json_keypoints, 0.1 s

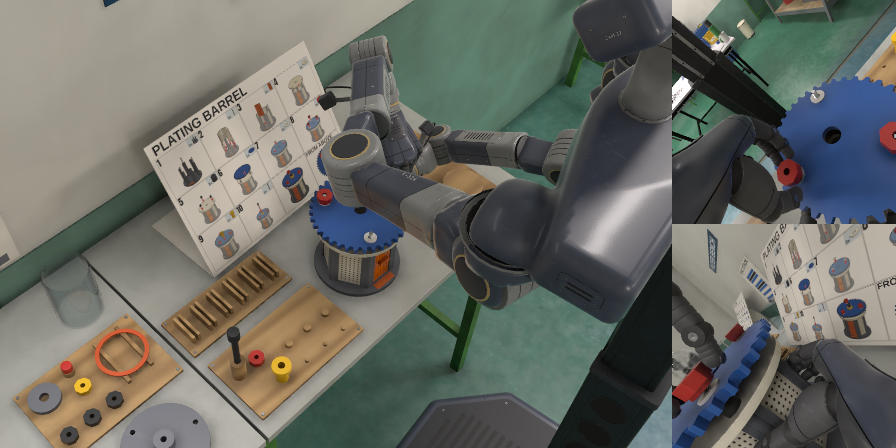R 456 -34 85, -39 91 -14, 92 39 0, 87, tips 15 -8 124, 21 94 126, 4 94 126, -12 94 122, -28 91 108. L 423 -55 182, 0 0 -100, 91 -42 0, 32, tips 15 -23 124, 24 -70 126, 6 -69 125, -10 -43 56, -22 -42 51. Base. Camera -102 819 1331, 37 -50 -78, -79 -61 2
{"right": {"points": [503.0, -143.7, 101.8, 407.3, -55.4, 85.0, 505.3, -13.5, 84.9], "thumb": [15.0, -7.7, 124.4], "index": [20.6, 93.9, 125.8], "middle": [4.2, 94.0, 126.2], "ring": [-12.5, 93.8, 121.6], "little": [-28.0, 91.5, 108.4]}, "left": {"points": [423.0, -54.8, 301.9, 446.6, -65.7, 181.9, 399.1, -43.6, 182.0], "thumb": [15.2, -22.5, 124.2], "index": [24.2, -70.4, 125.7], "middle": [5.9, -69.3, 125.2], "ring": [-10.1, -42.7, 56.5], "little": [-21.8, -41.7, 51.5]}, "base": [0.0, 0.0, 0.000]}

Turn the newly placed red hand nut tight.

{"right": {"points": [503.0, -144.1, 101.9, 414.1, -53.0, 85.1, 498.4, -16.8, 84.9], "thumb": [15.5, 20.6, 127.4], "index": [19.8, 75.7, 126.4], "middle": [4.1, 86.5, 125.0], "ring": [-12.1, 89.7, 121.9], "little": [-28.0, 91.8, 108.9]}, "left": {"points": [422.8, -54.9, 301.7, 447.6, -66.3, 181.6, 397.7, -43.2, 181.7], "thumb": [15.4, -21.6, 124.2], "index": [24.2, -72.4, 125.6], "middle": [5.8, -71.5, 125.2], "ring": [-10.1, -40.7, 63.5], "little": [-21.8, -40.8, 55.5]}, "base": [-0.2, 0.1, 0.000]}
